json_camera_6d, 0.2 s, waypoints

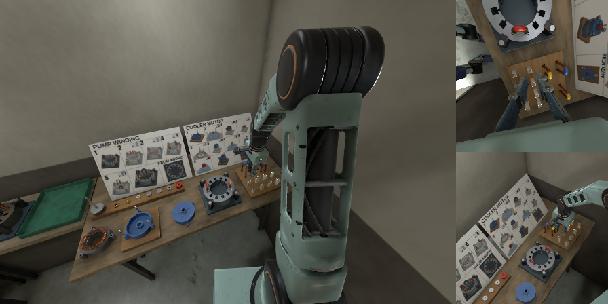R 117 96 759, 0 65 76, -38 -70 60, 24. Base. Camera 696, 0 -74 -67
{"arm": {"position": [0.117, 0.096, 0.759], "rotation": [-0.926, 0.283, -0.251, -0.378, -0.701, 0.604], "gripper": 0.024}, "base": [0.000, 0.000, 0.000]}

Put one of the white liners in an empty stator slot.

{"arm": {"position": [0.116, 0.115, 0.779], "rotation": [-0.926, 0.255, -0.279, -0.377, -0.635, 0.674], "gripper": 0.024}, "base": [0.000, 0.000, 0.000]}
